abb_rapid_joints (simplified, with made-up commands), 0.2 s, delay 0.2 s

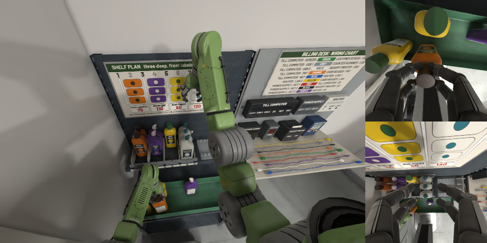R joints -8 42 79 18 116 153 -145, 648 -115 1386, 40 6 -91, 0 -100 -6, 45, tips 18 -30 147, 18 30 146, -18 30 147, -18 -30 147. L joints -13 -31 73 42 147 111 -106, 390 116 853, -14 -2 -99, 13 -99 0, 7, tips 19 10 145, 18 -13 146, -18 -13 145, -18 12 145. Torso joints 833. Base. Camera 120 -9 1689, 75 -8 -65, -11 -99 0
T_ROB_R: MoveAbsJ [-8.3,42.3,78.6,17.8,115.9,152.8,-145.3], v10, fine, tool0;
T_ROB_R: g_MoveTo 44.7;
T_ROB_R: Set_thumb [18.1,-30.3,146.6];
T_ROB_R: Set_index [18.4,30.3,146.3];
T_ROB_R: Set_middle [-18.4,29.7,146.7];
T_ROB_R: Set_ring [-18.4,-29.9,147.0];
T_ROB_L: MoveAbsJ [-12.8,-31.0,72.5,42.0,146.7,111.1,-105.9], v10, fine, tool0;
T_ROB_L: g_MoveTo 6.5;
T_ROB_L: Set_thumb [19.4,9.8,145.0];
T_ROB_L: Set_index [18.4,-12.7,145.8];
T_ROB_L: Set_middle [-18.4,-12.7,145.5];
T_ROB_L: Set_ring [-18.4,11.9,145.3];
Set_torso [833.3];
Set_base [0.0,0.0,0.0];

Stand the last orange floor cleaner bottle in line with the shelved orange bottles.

T_ROB_R: MoveAbsJ [-8.3,42.3,78.4,17.9,116.0,152.7,-145.2], v10, fine, tool0;
T_ROB_R: g_MoveTo 44.5;
T_ROB_R: Set_index [18.4,30.3,146.4];
T_ROB_R: Set_middle [-18.4,29.9,147.0];
T_ROB_R: Set_ring [-18.4,-30.0,146.9];
T_ROB_L: MoveAbsJ [-9.2,-31.4,84.2,42.8,140.3,131.2,-98.8], v300, fine, tool0;
T_ROB_L: g_MoveTo 0.0;
T_ROB_L: Set_thumb [18.4,-9.9,134.4];
T_ROB_L: Set_index [18.4,18.4,127.8];
T_ROB_L: Set_middle [-18.4,17.9,128.3];
T_ROB_L: Set_ring [-18.4,-17.5,128.4];
Set_base [0.0,0.2,0.0];
